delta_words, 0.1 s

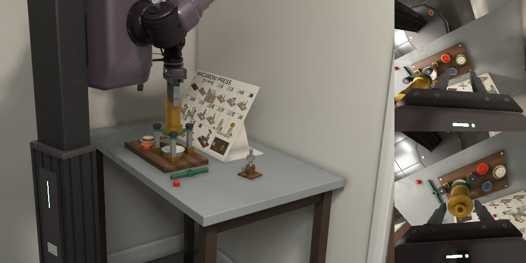R -78 405 1713, 0 100 0, -28 0 96, 69. L -208 387 1870, 0 100 -1, -7 1 100, 47. Base. Camera 630, 0 29 96, 100 -2 0

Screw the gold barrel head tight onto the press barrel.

R down 1 near 1 ccw 26 L right 0 B500500500
